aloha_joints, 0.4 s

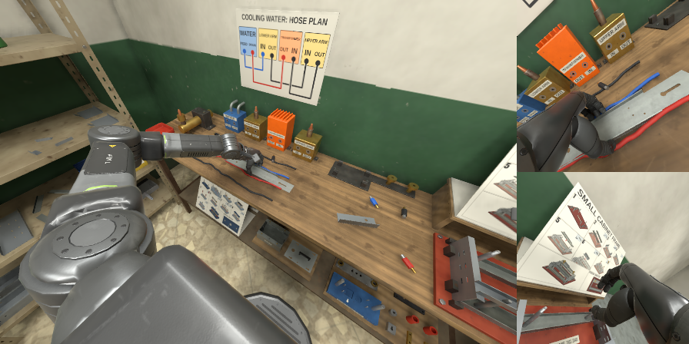R joints 80 69 -80 122 18 -92 78, 501 -409 238, 34 -42 -84, 75 -42 51, 33, tips 15 23 124, 24 70 125, 7 71 125, -10 40 66, -22 39 60. L joints 70 68 -92 95 54 -35 47, 513 375 16, 4 -7 -100, -100 0 -4, 53, tips 15 -12 124, 21 -80 125, 4 -80 125, -12 -80 122, -28 -75 109. Torso joints 336. Base. Head 34 46. Camera 65 46 578, 57 39 -72, 56 -83 -1
[1.219, 1.195, -1.609, 1.658, 0.938, -0.612, 0.815, 0.56, 0.015, -0.012, 0.124, 0.021, -0.080, 0.125, 0.004, -0.080, 0.125, -0.012, -0.080, 0.122, -0.028, -0.075, 0.109, 1.394, 1.212, -1.398, 2.128, 0.316, -1.599, 1.362, 0.34, 0.015, 0.023, 0.124, 0.024, 0.070, 0.125, 0.007, 0.071, 0.125, -0.010, 0.040, 0.066, -0.022, 0.039, 0.060, 0.336, 0.000, 0.000, 0.000, 0.600, 0.798]

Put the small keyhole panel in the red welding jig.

[1.235, 1.207, -1.601, 1.676, 0.954, -0.632, 0.803, 0.38, 0.017, -0.035, 0.121, 0.021, -0.067, 0.124, 0.004, -0.073, 0.124, -0.012, -0.078, 0.121, -0.028, -0.076, 0.109, 1.394, 1.213, -1.398, 2.128, 0.316, -1.599, 1.362, 0.34, 0.015, 0.023, 0.124, 0.024, 0.070, 0.125, 0.006, 0.070, 0.125, -0.010, 0.041, 0.065, -0.021, 0.039, 0.060, 0.336, 0.000, 0.000, 0.000, 0.599, 0.798]
